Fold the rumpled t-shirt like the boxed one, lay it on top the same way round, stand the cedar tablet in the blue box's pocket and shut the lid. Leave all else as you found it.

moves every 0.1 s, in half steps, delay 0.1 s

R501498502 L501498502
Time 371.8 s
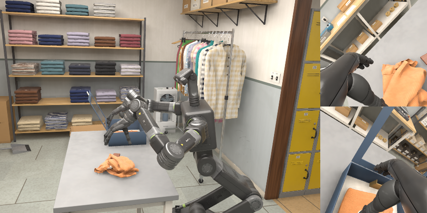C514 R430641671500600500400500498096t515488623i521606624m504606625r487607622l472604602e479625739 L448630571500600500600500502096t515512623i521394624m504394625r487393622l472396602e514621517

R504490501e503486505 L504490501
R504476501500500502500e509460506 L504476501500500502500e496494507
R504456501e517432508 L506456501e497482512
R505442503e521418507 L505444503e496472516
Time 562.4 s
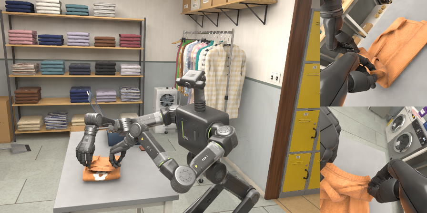C514 R415651548501600504482504402000t515541624i518553626m504550627r487547622l472549610e448631634 L451651552500600500599500484000t517444620i521429625m505460621r487447622l472445609e528642505

hold
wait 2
R502496499
hold
R502498499
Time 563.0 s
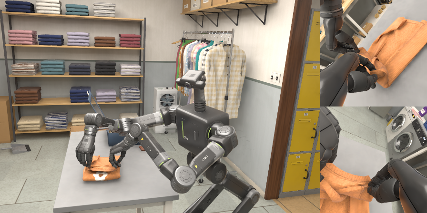C514 R415651548501600504482505402000t515541624i518553626m504550627r487547622l472549610e448631634 L451651551500600500599500484000t517444620i521429625m505460621r487447622l472445609e528642505

hold
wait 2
R502494500 L502494500
R504480501e509494488 L504482501e501488506
R504460501500500502500e519478482 L504464501500498502500e505472514
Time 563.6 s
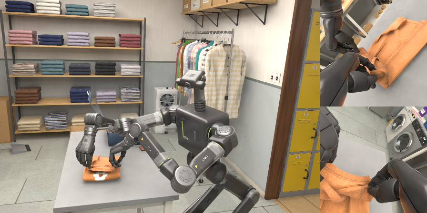C514 R415651548501600505482505402000t515541624i518553626m504550627r487547622l472549610e448631634 L451651551501600500599500484000t517444620i521429625m505460621r487447622l472445609e528642505

R506442501e526460480 L504444501e507458520
R504434501e523446481 L504436501e507450522
R504444501e523446481 L502442500e505452520
R500450500e520448484 L500450500e508454518
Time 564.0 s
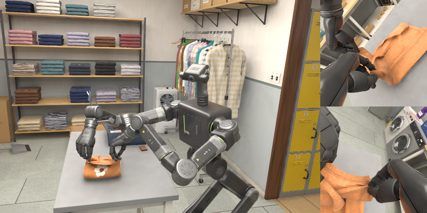C514 R415640548500600504482504402000t515541624i518553626m504550627r487547622l472549610e452625631 L452641552500600500599500485000t517444620i521429625m505460621r487447622l472445609e529635507

R500458500e520452486 L500456500e508456516
R500458500e520452486 L502456500e508458516
R502462500e520454484 L502462500e508462516
R502474500e520462486 L502474500e510470517
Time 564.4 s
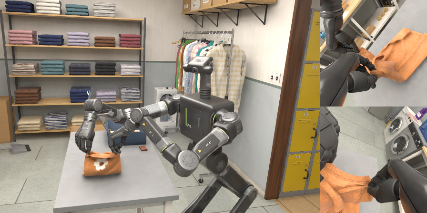C514 R415632548500600504482504402000t515541624i518553626m504550627r487547622l472549610e456615628 L452632551500600500599500485000t517444620i521429625m505460621r487447622l472445609e531627511

Re515480487 L500488500500500500500e507488514
R502500500500500500500
hold
hold
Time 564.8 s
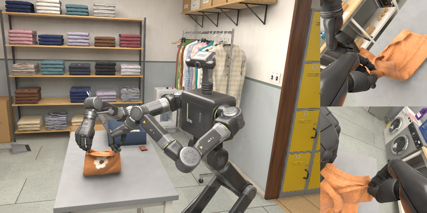C514 R415631548501600505482505402000t515541624i518553626m504550627r487547622l472549610e459611626 L451631551500600500599500484000t517444620i521429625m505460621r487447622l472445609e532623513

R502492500500500500500
hold
hold
hold
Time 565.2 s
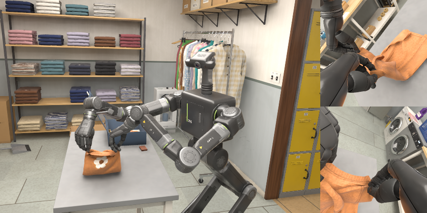C514 R415630548501600505482505402000t515541624i518553626m504550627r487547622l472549610e459611626 L451630552500600500599500484000t517444620i521429625m505460621r487447622l472445609e532623513

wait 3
R499496514 L501496515e495488497
R495496530502500500500 L497496528e488478497
R492496541 L495496538e484480504
R491496545502500499500 L494496542
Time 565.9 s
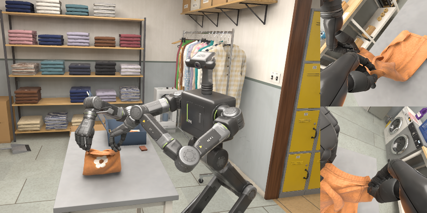C514 R414630550501600505482505402000t515541624i518553626m504550627r487547622l472549610e458612628 L451630554500600500599500485000t517444620i521429625m505460621r487447622l472445609e531622513

R491496545 L493498544
R493498546502500499500 L493498544500502500500
R493498544 L493498544
R493498546504500499500 L493496544
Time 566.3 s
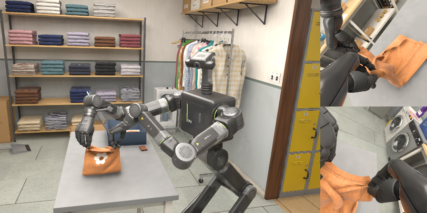C514 R412630558501600506482506402000t515541624i518553626m504550627r487547622l472549610e457613634 L449630562500600500599500484000t517444620i521429625m505460621r487447622l472445609e528620516

R492498548 L495498544
R492498548 L495498546
R494504548502502499500 L495504546
R495508546504502499500 L495508546
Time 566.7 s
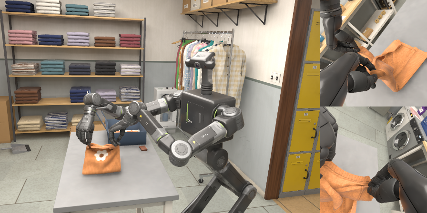C514 R410630567502600508482508402000t515541624i518553626m504550627r487547622l472549610e456615640 L448630570500600500599500484000t517444620i521429625m505460621r487447622l472445609e524620521

R495514546504504499500 L495516546
R495518544 L495520546e487494519
R495524544504504501500 L497524547e489486512
R496526542504504501500 L498524543e488480505
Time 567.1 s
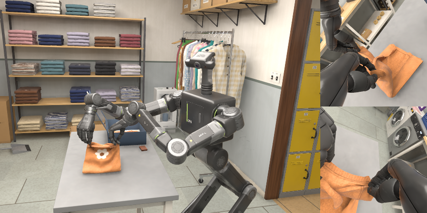C514 R409633576503599510480510403000t515541624i518553626m504550627r487547622l472549610e456618646 L446633579500600500599500484000t517444620i521429625m505460621r487447622l472445609e521620527

R496526540504504499500 L498526541e487480509
R496526540 L497528538e488480507
R497526536502502499500 L497528538e487478511
R497530536 L497530536e489480510
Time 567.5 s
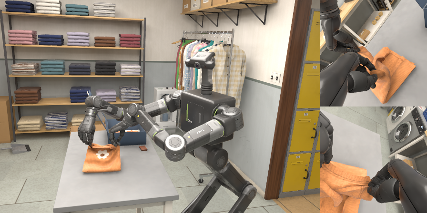C514 R408638585503599512478512403000t515541624i518553626m504550627r487547622l472549610e456621653 L445639588500600499599500484000t517444620i521429625m505460621r487447622l472445609e519616528

R498530534504502501500 L498530534e489480512
R496532532504502501500 L498530533e489480512
R497532530504504499500 L499530531e489480512
R497532528 L497530528e488480514
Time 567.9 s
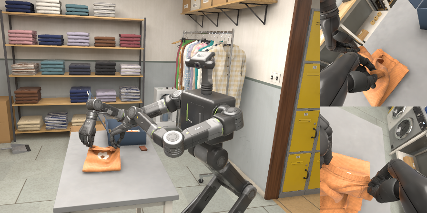C514 R407645592503599514477514404000t515541624i518553626m504550627r487547622l472549610e458624658 L444645594500600500599500484000t517444620i521429625m505460621r487447622l472445609e517612530

R498530526502502499500 L498532524e488480514
R498528524502502500500 L500530525e490480514
R499526520502502500500 L499528520e490482514
R499526520502502500500 L499526520e492492517
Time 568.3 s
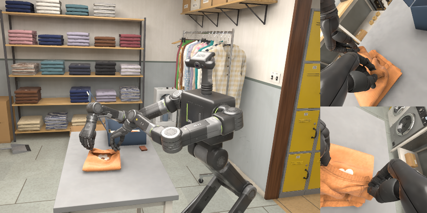C514 R406651597505599515475516404000t515541624i518553626m504550627r487547622l472549610e459627662 L443652600500600500599499484000t517444620i521429625m505460621r487447622l472445609e515608532

R500526518 L500526518
R500524518 L500522516
R500522516502500500500 L501522515
R501520515502502500500 L501522515
